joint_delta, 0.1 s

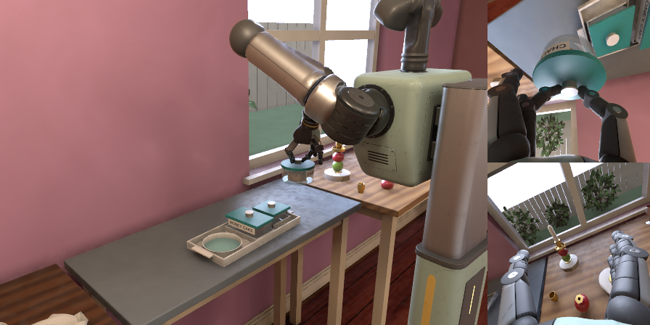R joints -35 4 83 136 -59 13 159, 317 -521 274, 100 -4 -7, -6 -95 -30, 126, tips 0 -75 145, 23 74 147, 0 74 147, -23 74 147. L joints 122 14 -109 133 -66 -9 96, 431 7 217, 40 -12 -91, 35 93 3, 22, tips 0 23 144, 23 -77 145, 0 -17 145, -23 -77 145. Torso joints 755. Base. Camera -482 1011 631, 74 -61 -30, -64 -77 -1

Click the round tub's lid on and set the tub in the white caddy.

R500500501499500501500500i500500500m500500500r500500500 L491619481529507494385485t500480492i500500500m500528487r500501500 B500500500
